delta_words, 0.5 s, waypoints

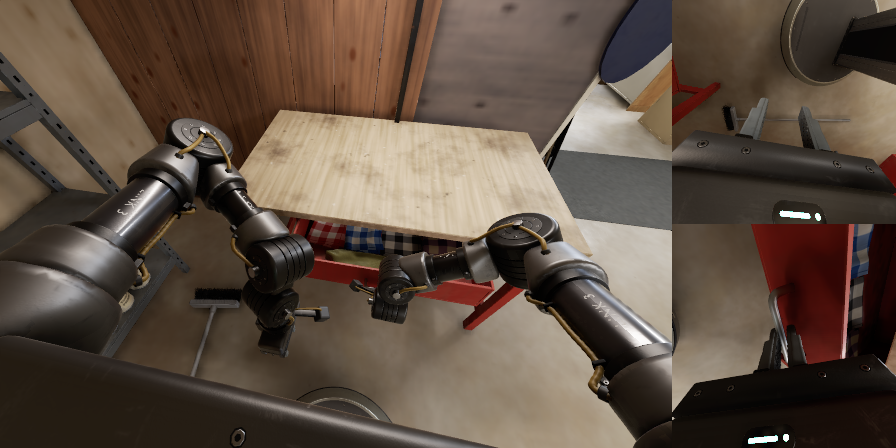R 143 734 345, 11 82 57, 15 -58 80, 10. L -113 618 168, -1 100 -5, -18 -5 -98, 44. Base. Camera 1458, 0 77 64, 100 0 0

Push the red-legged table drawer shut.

R right 20 away 117 tipaway 14 tipright 3 close 10 L away 1 tipaway 0 B500500500
